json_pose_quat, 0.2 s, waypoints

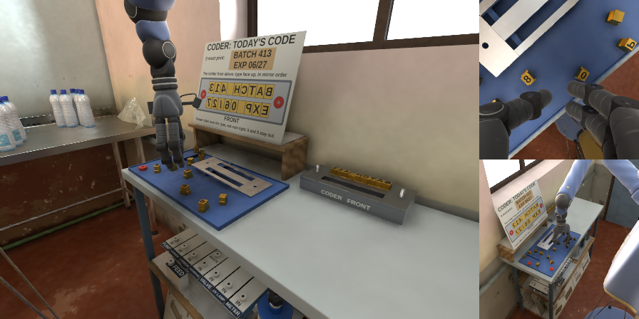R 556 -30 91, 0 -11 -99, -62 -78 9, 18, tips 0 -21 177, 15 19 178, -15 20 178. Base. Camera 313 -606 320, 58 73 -36, 78 -63 -2
{"arm": {"position": [0.556, -0.030, 0.091], "rotation": [0.051, 0.943, -0.328, 0.016], "gripper": 0.018, "thumb": [0.000, -0.021, 0.177], "index": [0.015, 0.019, 0.178], "middle": [-0.015, 0.020, 0.178]}, "base": [0.000, 0.000, 0.000]}

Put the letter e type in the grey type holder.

{"arm": {"position": [0.514, 0.030, 0.091], "rotation": [0.046, 0.996, -0.076, 0.030], "gripper": 0.017}, "base": [0.000, 0.000, 0.001]}
